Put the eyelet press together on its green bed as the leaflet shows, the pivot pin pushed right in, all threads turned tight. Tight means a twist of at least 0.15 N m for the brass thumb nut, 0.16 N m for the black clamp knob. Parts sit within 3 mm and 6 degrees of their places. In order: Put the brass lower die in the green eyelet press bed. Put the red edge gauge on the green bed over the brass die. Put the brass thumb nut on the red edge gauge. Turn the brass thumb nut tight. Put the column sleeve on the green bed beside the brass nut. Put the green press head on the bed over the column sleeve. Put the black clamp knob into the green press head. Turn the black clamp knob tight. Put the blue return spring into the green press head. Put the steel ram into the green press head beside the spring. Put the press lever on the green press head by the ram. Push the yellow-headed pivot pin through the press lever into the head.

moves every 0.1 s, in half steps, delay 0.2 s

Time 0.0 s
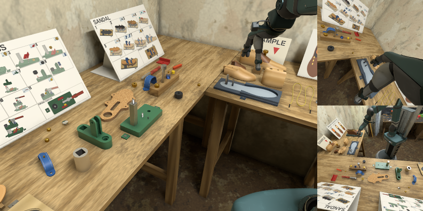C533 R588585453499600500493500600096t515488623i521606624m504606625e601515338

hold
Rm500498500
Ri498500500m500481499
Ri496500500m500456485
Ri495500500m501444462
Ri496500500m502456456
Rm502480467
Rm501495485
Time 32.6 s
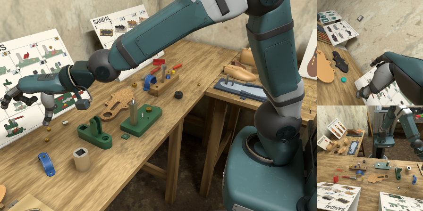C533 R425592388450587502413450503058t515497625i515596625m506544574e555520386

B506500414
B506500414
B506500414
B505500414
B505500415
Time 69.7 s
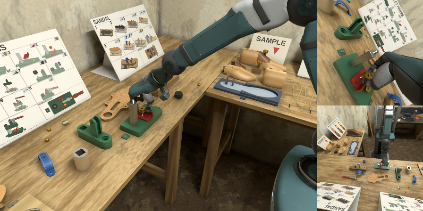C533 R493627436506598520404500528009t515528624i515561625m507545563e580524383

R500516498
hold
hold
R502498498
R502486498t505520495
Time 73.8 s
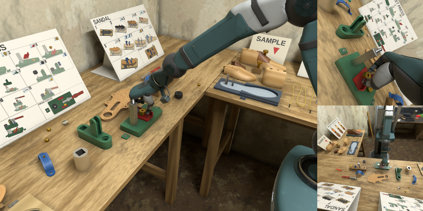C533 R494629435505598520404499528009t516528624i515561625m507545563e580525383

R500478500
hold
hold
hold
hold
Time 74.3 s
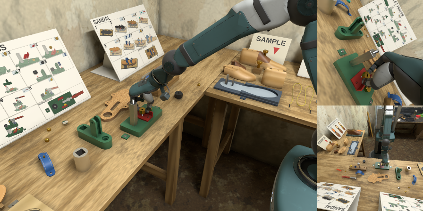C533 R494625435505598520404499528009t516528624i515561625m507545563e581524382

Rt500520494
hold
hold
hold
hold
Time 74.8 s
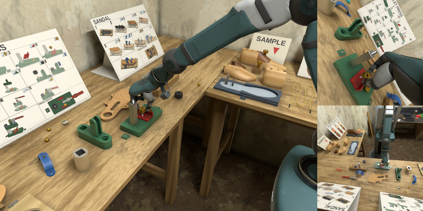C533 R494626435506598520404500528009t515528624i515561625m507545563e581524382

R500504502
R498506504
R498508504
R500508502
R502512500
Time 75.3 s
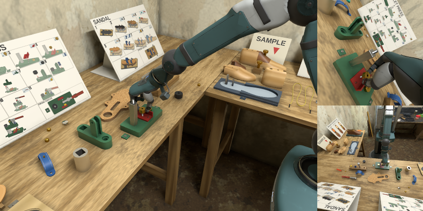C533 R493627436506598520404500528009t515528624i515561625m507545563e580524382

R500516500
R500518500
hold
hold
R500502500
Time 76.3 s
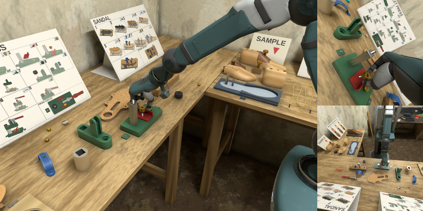C533 R494625436506598520404500528009t514528624i515561625m507545563e581524382

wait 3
R498502498
R498506494
R498510496
R500510498
R500512500
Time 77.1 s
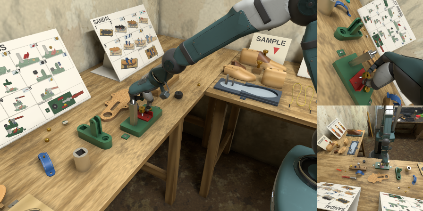C533 R493626435506598520404500528009t514528624i515561625m507545563e581524382

R500516500
hold
hold
hold
R500498498t505520494
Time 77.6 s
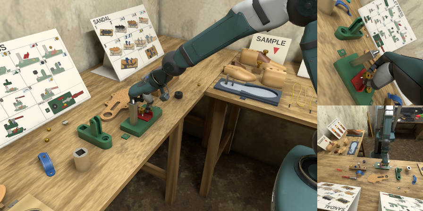C533 R493627435505598520404499528009t513529624i515561625m507545563e580524383

R500486498
R500486500
hold
R500498500
hold
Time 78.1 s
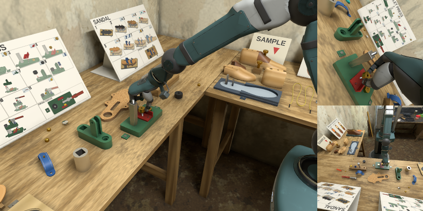C533 R493625435506598520404500528009t516528624i515561625m507545563e581524382

hold
hold
Rt501520494
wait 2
R500504500
R502506502
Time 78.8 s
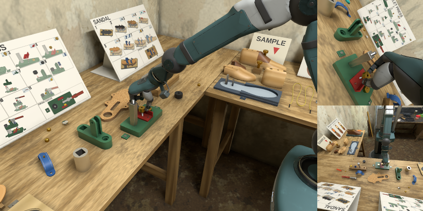C533 R493625435506598520404500528009t515528624i515561625m507545563e581524382

R502510502
R502510502
R500512500
R500514500
hold
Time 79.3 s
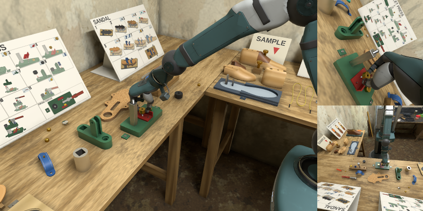C533 R493628435506598520404500528009t515528624i515561625m507545563e580524383

hold
R500504502494508502500
R500504504488516505500
R500504504486520505500
R500504504486520505500
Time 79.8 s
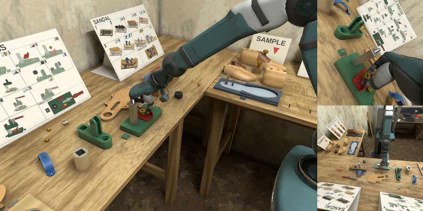C533 R493628435505599516406499534010t514528625i516560625m507545563e580525383

R500504504486520507500
R502504504486522507500
R502504504486522505500
R502506504486520505500
hold
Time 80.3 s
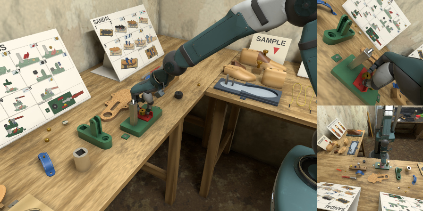C533 R494628436501600503414499551010t513527625i516560625m507545563e580525384

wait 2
Rt501511497i501491497
Rt499500500i500499500
Rt500498500i500502500
Rt500496500i500504500
Rt501493500i500509500m500500502
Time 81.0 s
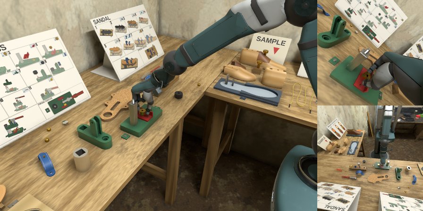C533 R494629436500600500416500555012t513526625i515561625m507545563e580525384

R500500500i500510500m500497504
Rt501498500i499507500m500500507
Rt501501500i500503500m500500506
Rt501502500m500500506
Rm500500505
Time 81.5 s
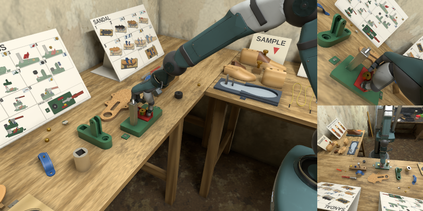C533 R494629436500600500417500555022t514520625i515571625m507544569e580525384

hold
hold
R509490490t500488500i499512500m500500501
R519482481500498500500
R515476485i500511500
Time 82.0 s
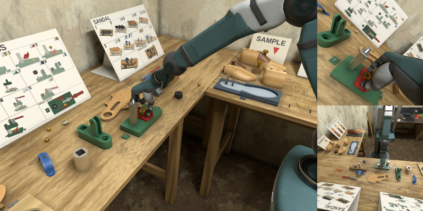C533 R494628435500600500417500555023t515520625i515573625m507544574e581524383

R508478494
R514484491
R529490485
R545496480
R551502479500502500500
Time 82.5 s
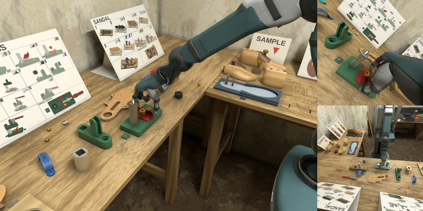C533 R499623431500600500416500554039t515510625i515584625m507544574e587521379

R537516488
R516530497
R494526502
R486514501
R482504491500496500500
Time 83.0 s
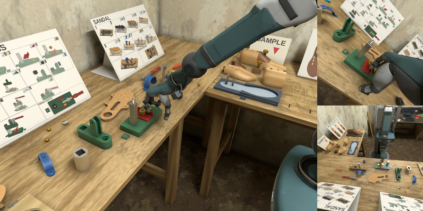C533 R506628429500600500417500555038t515510625i515582625m507544574e590520378

R477504485500494498500i501505500
R469504490500494498500
R466504500i501510501
R471502513500500500500i500513501
R481502525500502500500i499516500
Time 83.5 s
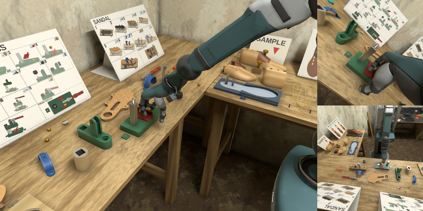C533 R501628427500600500415500552034t515510625i517575625m507544574e586521379

R496502530500506500500i498513499
R507496528i498508499
R503482520500504500500i498502499
R499470512i499495500
R524476491i499493500
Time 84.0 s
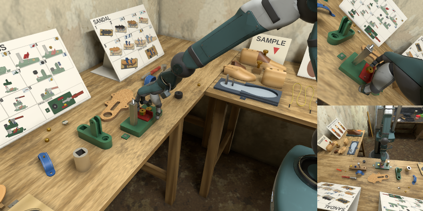C533 R499627432500600500416500555043t515510625i515592625m507544574e585522381

R555490469
R547510474i500496501
R520528491
R494528502
R484514501
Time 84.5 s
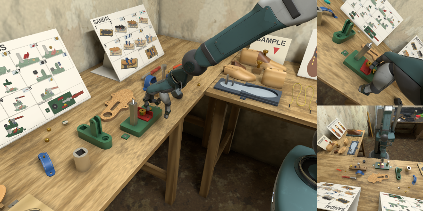C533 R507627428500600500417500555039t515510625i515585626m507544574e591519377

R482504493500498500500
R477504485500494500500i501504499
R471504487i501507499
R468504500500496498500i501510499
R473502513i501513500
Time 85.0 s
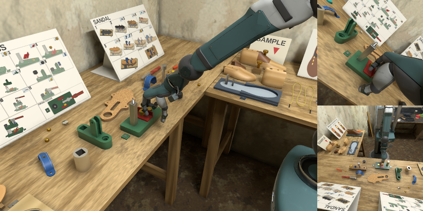C533 R503628427499600500415499553035t515510625i515575625m507544574e587520378

R479502525500502500500i500516500
R496500530498506500500i498515500
R507496528500506500500i498510499
R503482520500504500500i498503500
R497470512i499496500
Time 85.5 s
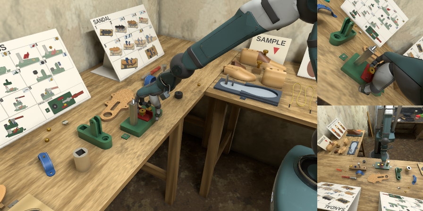C533 R499628432500600500416500554043t515510625i516592625m507544574e584522381

R523476489i499493501
R555490469i500493501
R547512476
R520528493500502500500i500498500
R494528502
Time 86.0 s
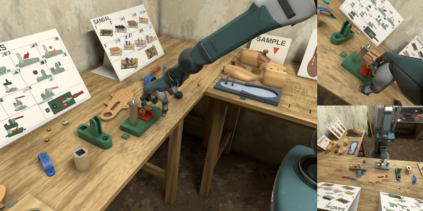C533 R507625428500600500417500555040t515510625i515585626m507544574e591519377

R486514499500498500500
R482504491500496500500
R477504485500494498500i501504500
R469504490500494498500i502507500
R466502500i502510500
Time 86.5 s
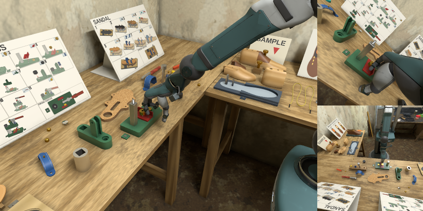C533 R504628427500600500416500554036t515510625i514577625m507544574e588520378

R471502513i501513500
R479500525500502500500i499515500
R495500528500504500500i498512500
R509500526500506500500i498507499
R509498516i498502500
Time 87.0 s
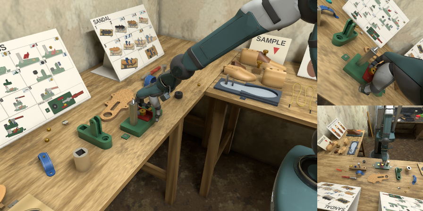C533 R499629430500600500415500553042t515510625i516590625m507544574e584522381

R504498506i498498500
Ri499494500
Ri500493500
Ri501493500
R496488504
R492472506i501493501
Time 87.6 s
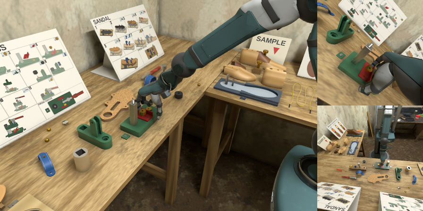C533 R500629432500600500416500555042t515510625i514589625m507544574e584522381

R516472491i500493501
R551486469i500498500
R551506471500502500500i500501500
R523526489
R498530500i500502500
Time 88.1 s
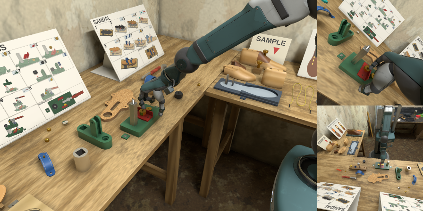C533 R506624429500600500416500555038t515510625i515582626m507544574e591519377

R486518501500498500500
R482504495500496500500
R479504487500496500500
R473504487500494500500i501507500
R468502496i501510500
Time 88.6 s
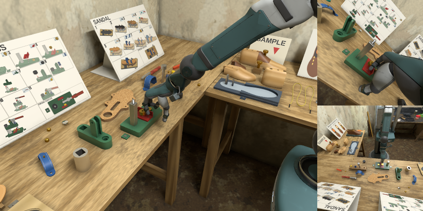C533 R505628428500600500416500554035t515510625i515577625m507544574e588520378

R469502512i500512500
R477502523500502500500i499515500
R493500528500504500500i498514499
R507498530500506500500
R505486522i498503499
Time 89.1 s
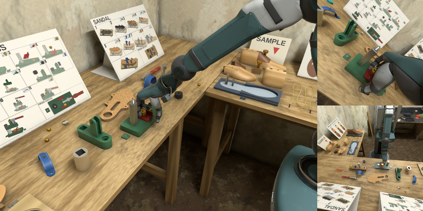C533 R498629429500600500415500553040t515510625i517587626m507544574e584522380

R495470514i499497500
R518472495500502500500i500493501
R553488471
R551508471
R523526489i500498500
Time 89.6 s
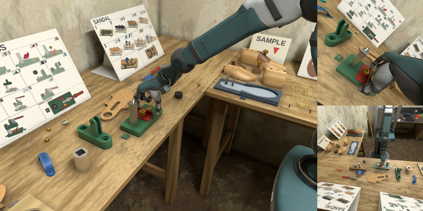C533 R502625431500600500417500555041t515510625i515588625m507544574e590520378

R498528502
R486516503
R482506493500496500500
R477504485500494498500i501504500
R471504487500494498500i501507500
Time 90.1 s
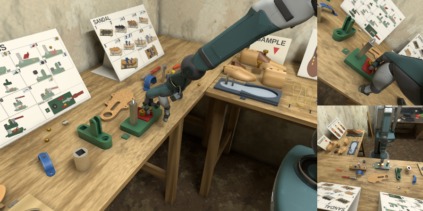C533 R506628429499600500417500555037t515510625i514580625m507544574e588520378

R468504498i501510500
R471504511i501513500
R477502523500502500500i500516500
R492502530500504500500i498517500
R507500528500506500500i498511500
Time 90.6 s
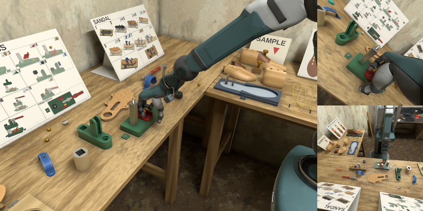C533 R499629427500600500415500552036t515510625i518579625m507544574e584522380

R505486522i498504500
R495470514i499495500
R518474493500502500500i499492500
R553488471i500492500
R549506474
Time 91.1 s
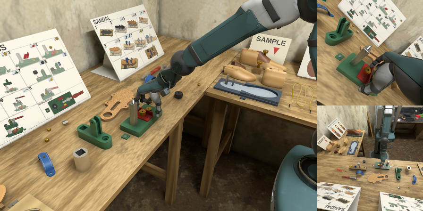C533 R499625433500600500416500555042t515510625i515590625m507544574e587521380

R523526489
R498530500
R488516501
R482504493500496500500
R477504485500494498500i500504500
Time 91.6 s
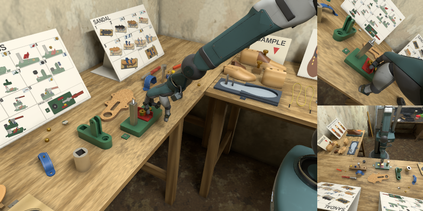C533 R506629429500600500417500555038t515510625i515582625m507544574e589520378

R471504487i501507500
R468504498500496500500i501510500
R471504511500498500500i501513500
R477504523500502500500i499515500
R494502530498506500500i498514500
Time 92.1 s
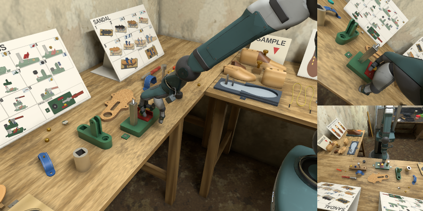C533 R501629427500600500415499552035t515510625i517576625m507544574e585521379

R507500528500506500500
R511498517500504500500i498503500
Ri499496500
Ri500493500
Ri500493500
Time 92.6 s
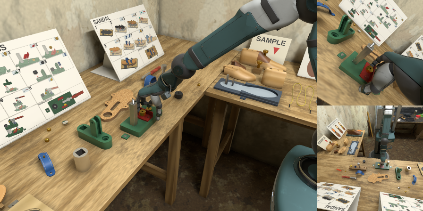C533 R500629432500600500417500555043t515510625i515592625m507544574e584522381

Ri500494500
R496488504i501493500
R492472506i501493500
R516472491i501494500
R551486469i500498501
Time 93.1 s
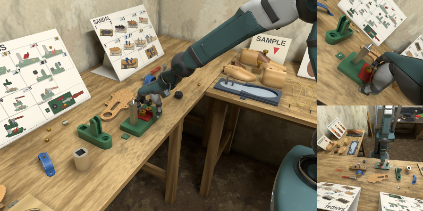C533 R499626433500600500417500555039t515510625i515584625m507544574e585522381

R551506471i500501501
R525526489i500502500
R498528500
R486516503
R482506495500498500500
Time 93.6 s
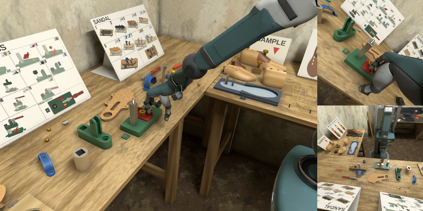C533 R507629429500600500417500555038t515510625i515583625m507544574e589520378

R477506485500494498500i500504500
R471504487500494498500i501508501
R468504498i501510501
R471504511i500513500
R479504523i499516500
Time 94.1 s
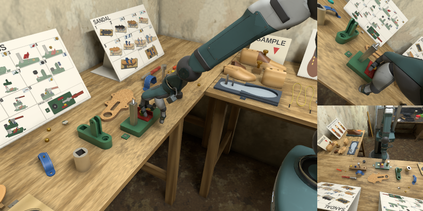C533 R501629427500600500415500553034t515510625i516575625m507544574e586521379

R493504528500504500500i498515499
R507500528500506500500
R511498517i498503499
R504498508500502500500i499496500
Ri500493501
